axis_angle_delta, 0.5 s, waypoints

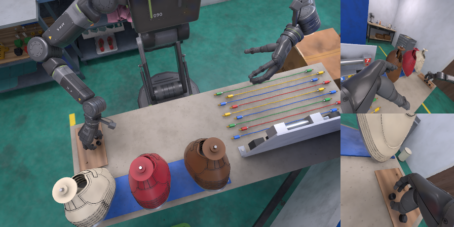R 407 -448 42, 0 0 -100, 65 -76 0, 34, tips 15 22 125, 24 71 126, 6 72 126, -10 40 66, -22 39 60. L 391 216 379, -19 -83 -53, -96 26 -7, 96, tips 16 12 123, 21 -102 125, 3 -106 126, -13 -107 122, -27 -102 104. Base. Camera 745 -155 993, -37 8 -92, 26 97 -2

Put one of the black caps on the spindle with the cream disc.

right position: 0.0 0.0 -1.6; rotation: -0.54 -0.72 -0.44 0.1; gripper: 2.0; thumb: 0.0 0.7 0.0; index: 0.0 -0.8 -0.1; middle: 0.0 -0.7 -0.1; ring: 0.0 0.0 -0.1; little: 0.0 0.0 0.0
left position: 0.0 0.0 0.0; thumb: 0.0 -0.1 0.0; index: 0.0 -0.3 -0.1; middle: 0.0 0.0 0.0; ring: 0.0 0.2 0.0; little: -0.1 -0.3 -0.2
base: 0.0 0.0 0.0
